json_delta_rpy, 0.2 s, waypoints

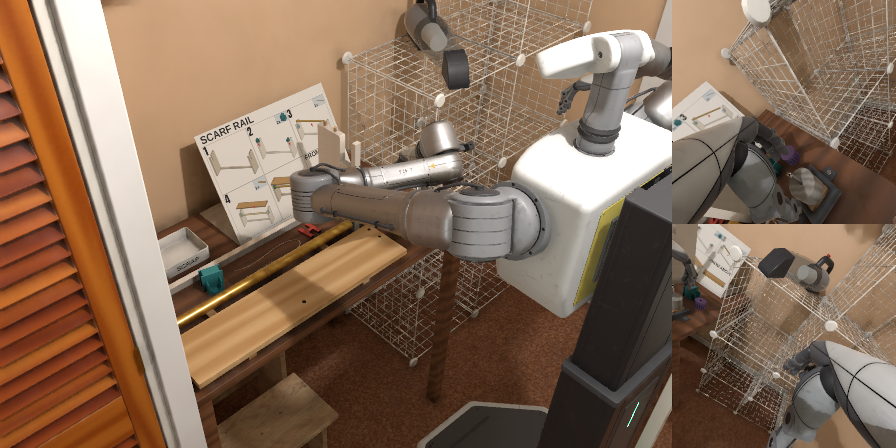R 355 -512 240, 0 0 -100, 100 0 0, 104, tips 9 -10 133, 25 112 135, 7 113 135, -11 113 131. L 534 -96 117, 0 -1 -100, -96 28 -1, 63, tips 12 -11 134, 25 -91 135, 7 -90 135, -12 -92 132. Base. Camera -406 933 1107, 61 -49 -63, -63 -77 -1

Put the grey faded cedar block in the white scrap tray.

{"right": {"position": {"x": 1.0, "y": -0.1, "z": -0.7}, "rotation": {"roll": -0.1, "pitch": 0.0, "yaw": 0.0}}, "left": {"position": {"x": -2.8, "y": -0.3, "z": -54.0}, "rotation": {"roll": 0.3, "pitch": 0.2, "yaw": 1.4}, "thumb": {"thumb_x": 0.2, "thumb_y": -0.7, "thumb_z": -0.1}, "index": {"index_x": 0.0, "index_y": 0.1, "index_z": 0.0}, "middle": {"middle_x": 0.0, "middle_y": 0.1, "middle_z": 0.0}, "ring": {"ring_x": 0.0, "ring_y": 0.5, "ring_z": 0.0}}, "base": {"forward": -0.1, "left": -0.6, "turn_left": 0.0}}
